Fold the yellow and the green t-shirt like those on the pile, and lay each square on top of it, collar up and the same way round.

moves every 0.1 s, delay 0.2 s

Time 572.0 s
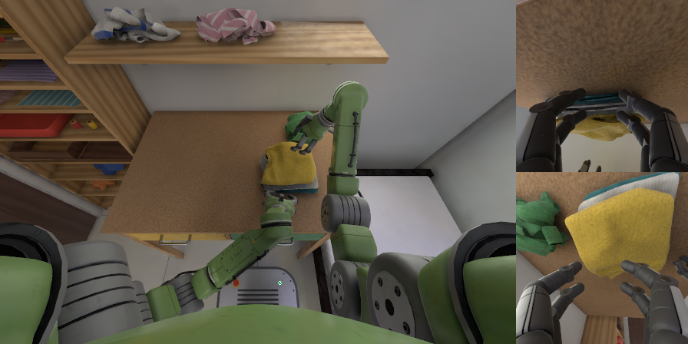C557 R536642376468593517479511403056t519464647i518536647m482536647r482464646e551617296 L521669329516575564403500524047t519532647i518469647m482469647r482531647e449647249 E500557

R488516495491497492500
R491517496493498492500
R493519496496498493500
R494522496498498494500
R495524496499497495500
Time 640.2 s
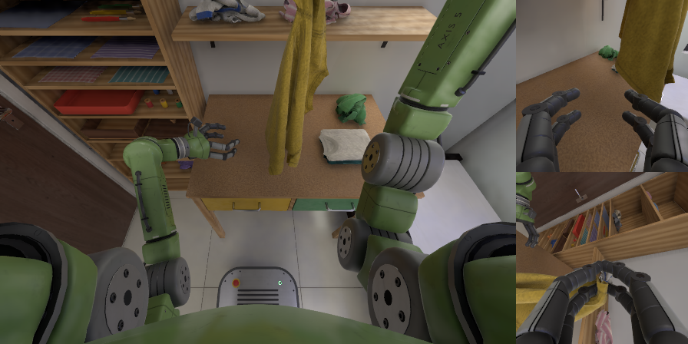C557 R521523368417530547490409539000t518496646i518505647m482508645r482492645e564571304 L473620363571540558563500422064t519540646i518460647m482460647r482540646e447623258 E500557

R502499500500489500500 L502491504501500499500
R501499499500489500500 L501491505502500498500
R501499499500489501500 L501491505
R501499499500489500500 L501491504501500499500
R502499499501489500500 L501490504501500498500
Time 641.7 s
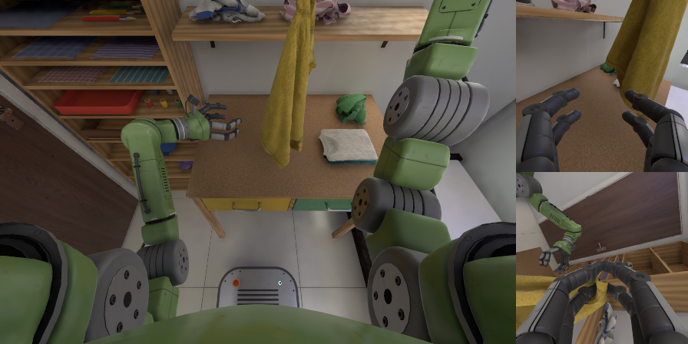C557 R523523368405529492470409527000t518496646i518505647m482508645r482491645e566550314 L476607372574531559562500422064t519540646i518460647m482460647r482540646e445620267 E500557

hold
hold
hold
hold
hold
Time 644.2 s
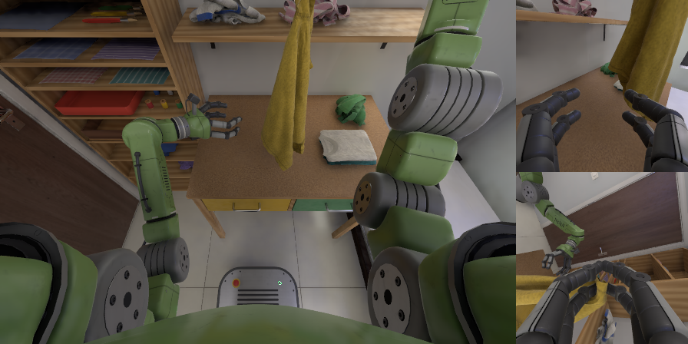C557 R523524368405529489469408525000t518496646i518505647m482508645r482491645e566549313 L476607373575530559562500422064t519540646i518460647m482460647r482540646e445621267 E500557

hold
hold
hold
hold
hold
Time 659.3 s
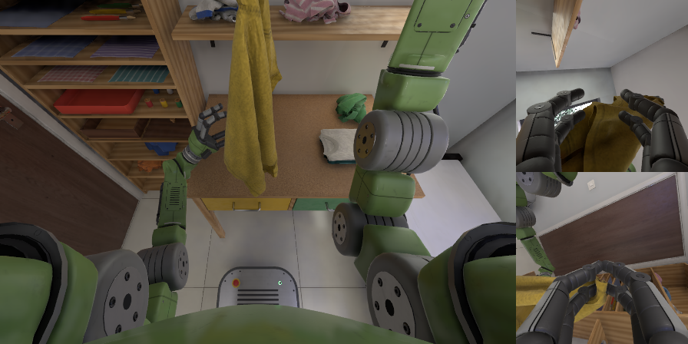C557 R498511333405529488469409526000t518496646i518505647m482508645r482491645e554561304 L479595361574442535448418476051t519534647i518466647m482467647r482534647e447618264 E500557

L509492502
hold
hold
L500499499
Lt500498500i500503500m500503500r500497500
Li500504500m500504500r500496500
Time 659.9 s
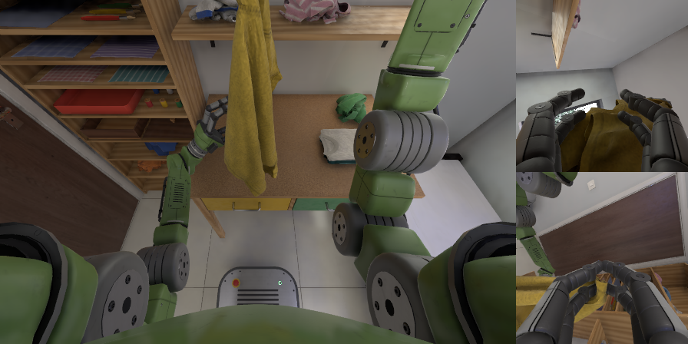C557 R498511333405529488469409526000t518496646i518505647m482508645r482491645e554561304 L483592362575444536449417475050t519533646i518467647m482467647r482533646e447617264 E500557

Lt500489498i500516497m500516497r500485497
Lt500497500i500502500m500502500r500498500
Lt500493499i500509498m500509498r500491498
Lt500500501i500498501m500498501r500501501
Lt500497500i500505500m500505500r500495500
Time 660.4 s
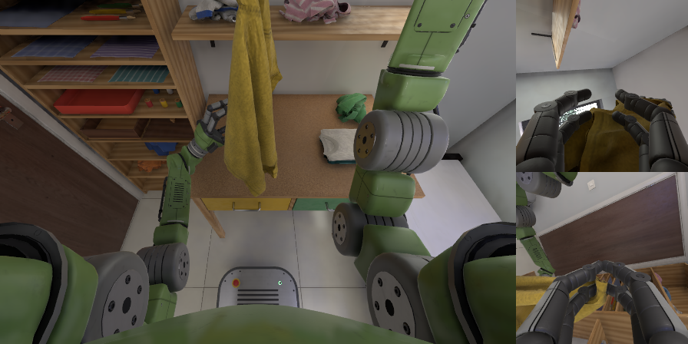C557 R498511333405529488469409526000t518496646i518505647m482508645r482491645e554561304 L483592362575444536449417475032t519525646i518478645m482478645r482523645e447617264 E500557

Lt500492498i500513497m500513497r500488497
Lt500499501i500501501m500501501r500500501
Lt500501501i500499501m500499501r500501501
Lt500496499i500504499m500504499r500496499
Lt500496500i500501501m500501501r500498501
hold
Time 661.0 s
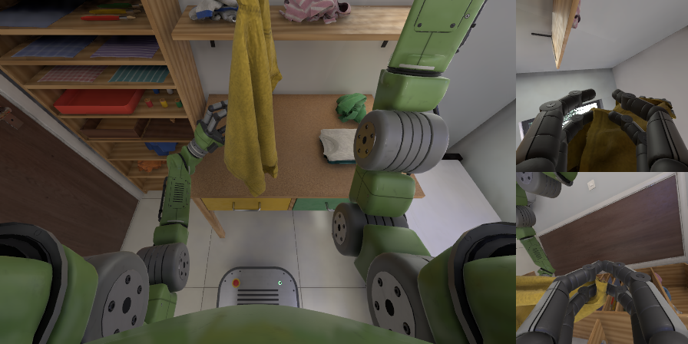C557 R498511333405529488469409526000t518496646i518505647m482508645r482491645e554561304 L483592362575444536449417475025t519522646i518481646m482482646r482519646e447617264 E500557

Lt500501501i500500501m500500501r500500501
Lt500492497i500514495m500514495r500487495
Lt500499500i500499500m500499500r500500501
Lt500497500i500504499m500504499r500496499
Lt500492497i500512495m500512495r500488495
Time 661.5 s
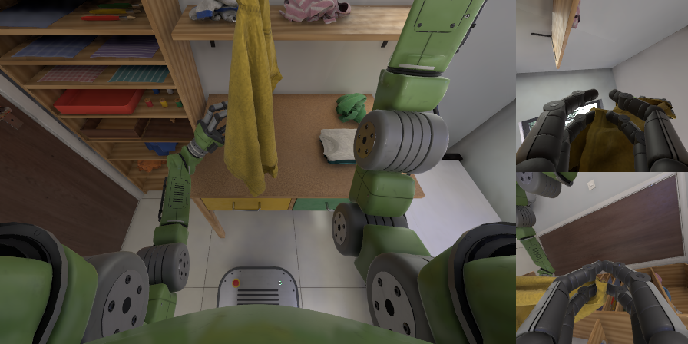C557 R498511333405529488469409526000t518496646i518505647m482508645r482491645e554561304 L483592362575444536449417475008t519514645i518490644m482490644r482511644e447617264 E500557

Lt500498501i500499501m500499501r500500501
Lt500498499i500503499m500503499r500496499
Lt500493497i500510496m500513494r500486494
Lt500499502i500500503m500501502r500499502
Li500497504m500495502r500504502
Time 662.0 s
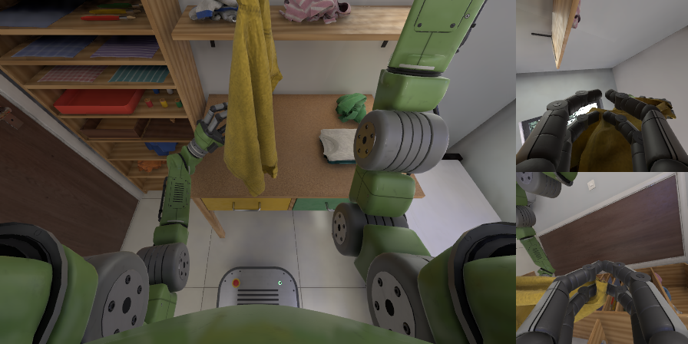C557 R498511333405529488469409526000t518496646i518505647m482508645r482491645e554561304 L483592362575444536449417475000t519509644i518495643m482492644r482508644e447617264 E500557

Lt500500502i500499503
Lt500496501i500504501
Lt500495500i500505500
Lt500494500i500506500
Lt500493499r500501500
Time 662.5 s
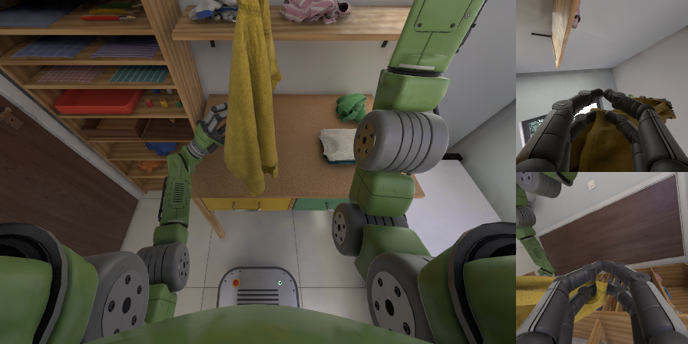C557 R498511333405529488469409526000t518496646i518505647m482508645r482491645e554561304 L483592362575444536449417475000t519508647i518494648m482487646r482512646e447617264 E500557

Li500505498r500499500
Lt500490495i500516492m500511496r500488496
Lt500481489i500528483m500524489r500476488
Lt500474483i500539473m500532481r500468480
Lt500473483i500540472m500531481r500468480
Li500540471m500531481
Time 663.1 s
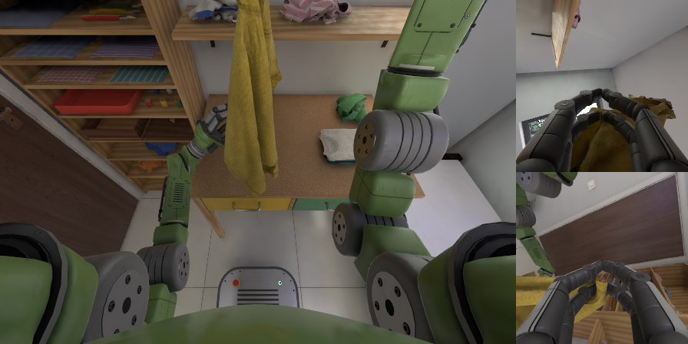C557 R498511333405529488469409526000t518496646i518505647m482508645r482491645e554561304 L483592362575444536449417475000t519504647i518495648m482492644r482507645e447617264 E500557

hold
hold
hold
hold
hold
hold
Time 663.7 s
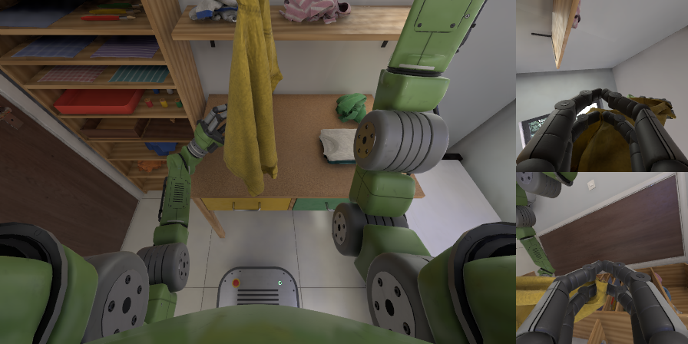C557 R498511333405529488469409526000t518496646i518505647m482508645r482491645e554561304 L483592362575444536449417475000t519504647i518495648m482492644r482507645e447617264 E500557

hold
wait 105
R502500499500503500500 L492497496503497505500
R504502499500506500500 L484494494507494510500
R505502499500508500500 L481491493509493513500r500469480
R505503499500508500500 L481491493509493514500
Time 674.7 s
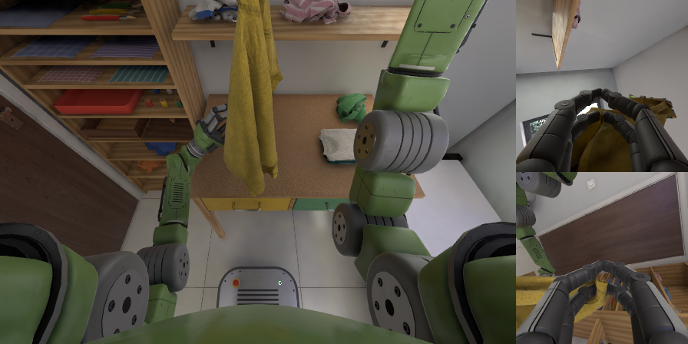C557 R498512333405529491469409527000t518496646i518505647m482508645r482491645e554562303 L481592362576446536454416472000t519504647i518495648m482492645r482507645e447616263 E500557

R505503499500508500500 L481491494509493514500
R504503500500508500500 L482492495509494513500
R504503500501508500500 L483492494509494513500
R504503500501508500500 L483491494509493513500
R505503499500507500500 L484491494509493513500
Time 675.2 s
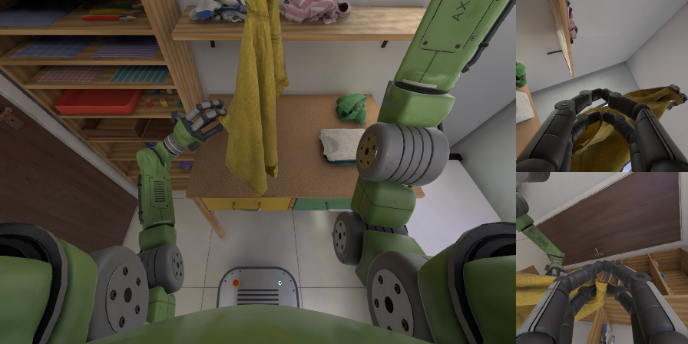C557 R501514335405529507474409531000t518496646i518505647m482508645r482491645e556566300 L471588359584461539482414452000t519504647i518495648m482491645r482507645e445614262 E500557

R505503498500507499500 L485491493509493513500
R504504500500508499500 L485492493508493513500
R504504500500508500500 L486492494508494513500
R504504500500508500500 L487491494509494513500
R504504499500508500500 L488491494509493513500
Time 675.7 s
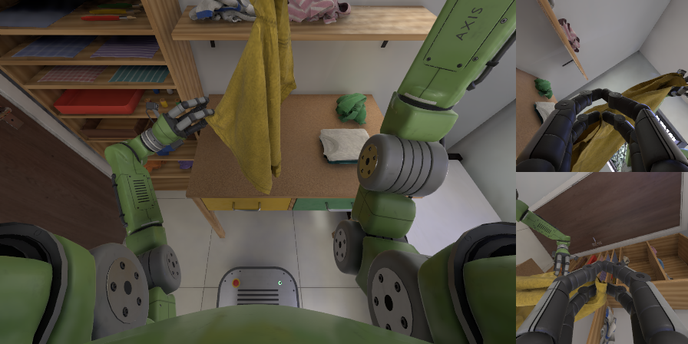C557 R503516335406530519478409534000t518496646i518505647m482508645r482491645e557570298 L463584357586474544507421440000t519504647i518495648m482491645r482507645e443613261 E500557

R504504499500508500500e502505500 L489491493509493513500e493529507
R505504499500507500500 L490492493509494513500
R504505500500507500500 L490492494509495513500
R504505500500507500500 L492491494509496513500
R504505499500506499500 L493491493511498513500
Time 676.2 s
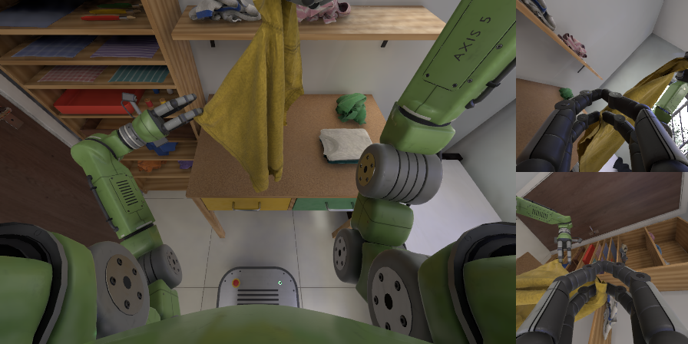C557 R505518336410530532483409537000t518496646i518505647m482508645r482491645e558574297 L457581354585487551532436430000t519504647i518495648m482491645r482507645e441620262 E500557

R504504498500505499500 L493491493512500512500
R504505499499504499500 L493491494512502512500
R504505500499504500500 L493492494511502512500
R504505500499504500500 L493492494511502513500
R504505500499504499500 L493492494512502513500
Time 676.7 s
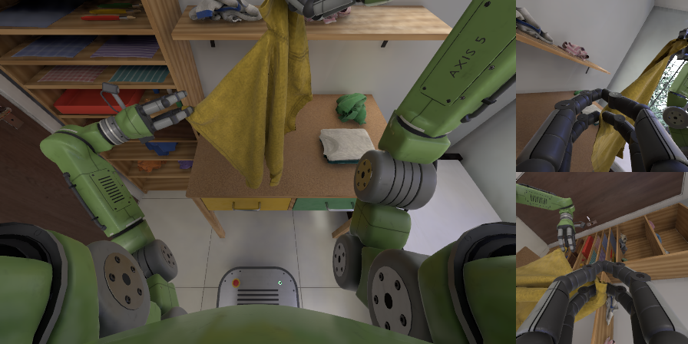C557 R507521337414531540486409540000t518496646i518505647m482508645r482491645e558577296 L453577351586496551545460420000t519504647i518495648m482491645r482507645e437618266 E500557

R504505499499504499500 L494491494512502513500
R504506499499504499500 L494491494511501512500
R504506499499504500500 L494491494511501512500
R505506500499504500500 L494492494512502513500
R505506500499504499500 L494491494512502513500
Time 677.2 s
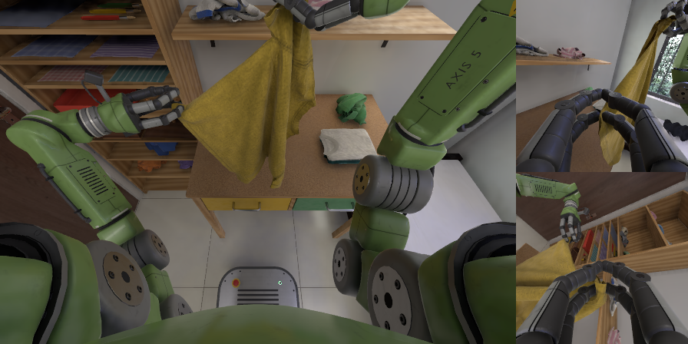C557 R509524338417532546488410542000t518496646i518505647m482508645r482491645e559580295 L449573349587506549549489414000t519504647i518495648m482491645r482507645e433615270 E500557

R504506499500504499500 L495491494512502513500
R503506499500504499500 L495491494511502513500
R504507499499505500500e499503498 L495492494511502512500e490497510
R504507499499505500500 L495491494512502512500e490498509
R504507499499504499500 L496492495512501513500e491496507
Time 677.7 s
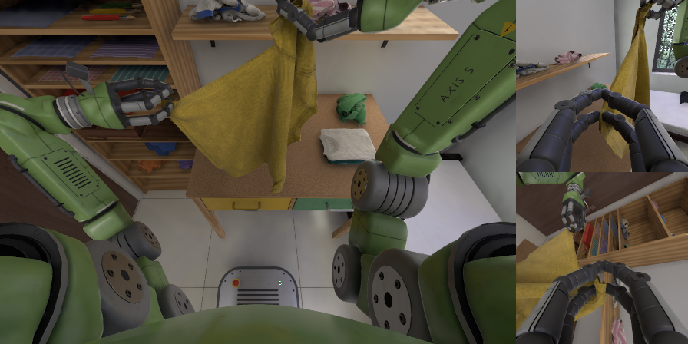C557 R511528338421534552491411544000t518496646i518505647m482508645r482491645e558583294 L446569346586516548545518413000t519504647i518495648m482491645r482507645e428612274 E500557

R504507500499504499500 L496491494511501513500
R505506500499504500500 L497491494511502512500
R505507499499504500500 L497491494512502512500
R504507499499504499500 L497491494512502513500
R504508499499504499500 L497491495512501513500
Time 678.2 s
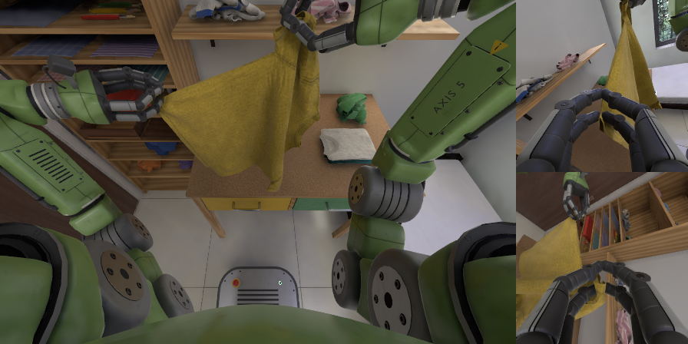C557 R514531339426535557494412547000t518496646i518505647m482508645r482491645e558586293 L444565344583525550535546418000t519504647i518495648m482491645r482507645e424608277 E500557

R504508499499504499500 L497491495512501513500
R505508499499505500500 L498492494511502513500
R505508499500505500500 L498491494511502512500
R504508499499504499500 L498491495511502512500
R504507499499504499500 L499491495512502513500
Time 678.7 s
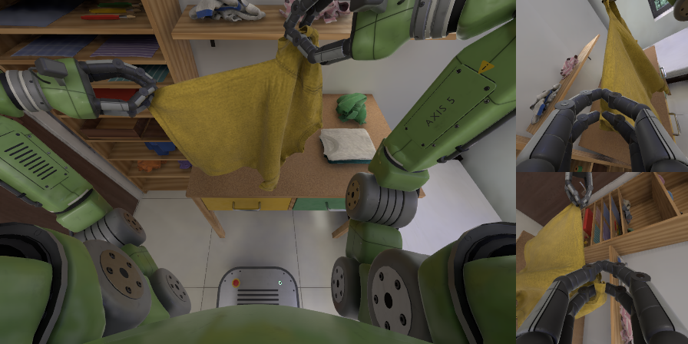C557 R516536339431536562498413548000t518496646i518505647m482508645r482491645e557590291 L442561342578533553519569430000t519504647i518495648m482491645r482507645e421605278 E500557

R504508499499504499500 L499492495512501513500
R504508499499504499500 L499492495511501512500
R503505499 L500495496507501507500
R502501499500501500500 Lm500532480
hold
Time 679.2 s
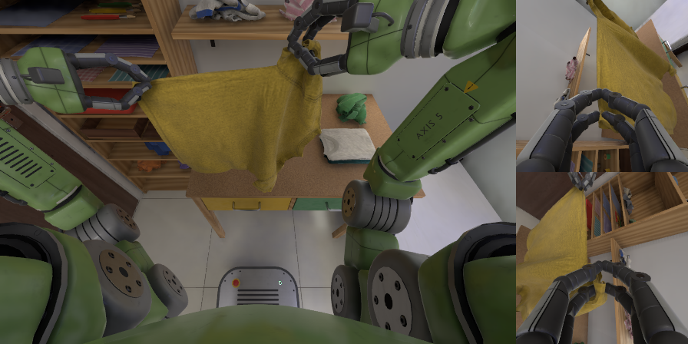C557 R517540340436538566500413550000t518496646i518505647m482508645r482491645e556593290 L441557340572538559501584445000t519504647i518495648m482491645r482507645e419602279 E500557

hold
hold
hold
L501499498
hold
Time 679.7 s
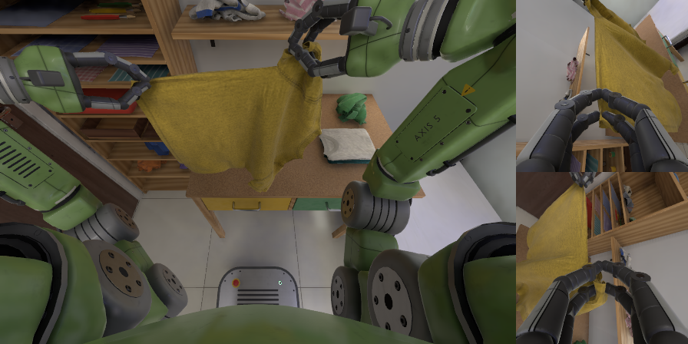C557 R518541340436538567500413550000t518496646i518505647m482508645r482491645e556593290 L441557340572537559500584446000t519504647i518495648m482491645r482507645e419602279 E500557

L501499498
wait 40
R503505501e502507506 L502499500e501500500
R505511503 L504499502500499501500
R506514504 L505499504
R506514504 L505499504500499501500
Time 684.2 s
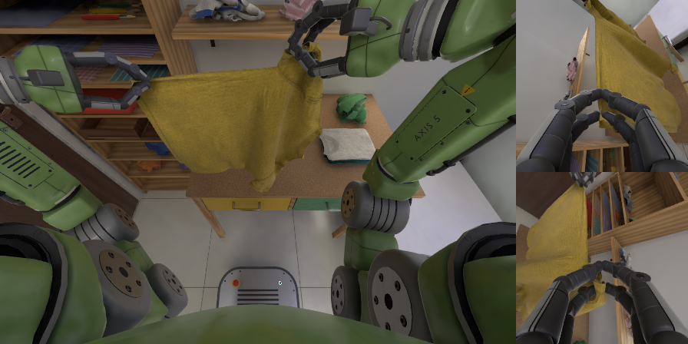C557 R518541341436538567500413550000t518496646i518505647m482508645r482491645e557594291 L442556340572537559500584446000t519504647i518495648m482491645r482507645e420601280 E500557

R506514503 L505499504
R506514503 L505499503500499501500
R506514504 L505499503
R506514504 L505499504501499501500
R506514504 L505499504
